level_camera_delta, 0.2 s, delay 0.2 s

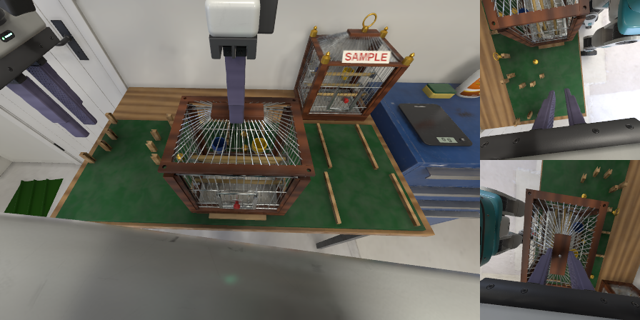R -5 214 252, 0 100 0, 3 0 100, 35. L -305 247 240, 0 100 0, -3 0 -100, 22. Base. Head 7 57. Camera 1350, 0 84 54, 100 0 0

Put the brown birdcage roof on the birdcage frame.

R500503502500500500490 L500500500 B500500500 E500500
